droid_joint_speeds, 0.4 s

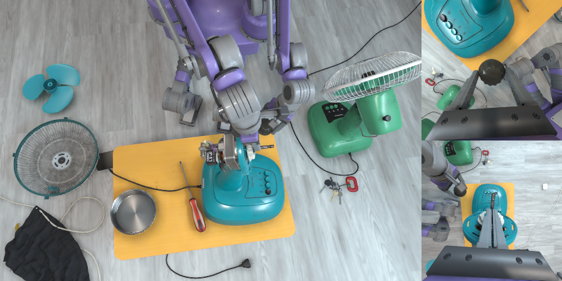R joints -37 30 85 7 73 110, 452 238 746, -6 27 -96, 97 23 0, 1. L joints 24 14 146 19 83 137, 277 267 531, 2 -24 -97, -27 -94 23, 62. Torso joints 63. Camera 810 194 1548, -39 -9 -92, -22 97 0

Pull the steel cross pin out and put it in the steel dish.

[0.01, -0.03, -0.11, 0.00, 0.00, -0.01, 0.99, -0.01, 0.00, 0.00, 0.00, 0.00, 0.01, 0.35, 0.000]
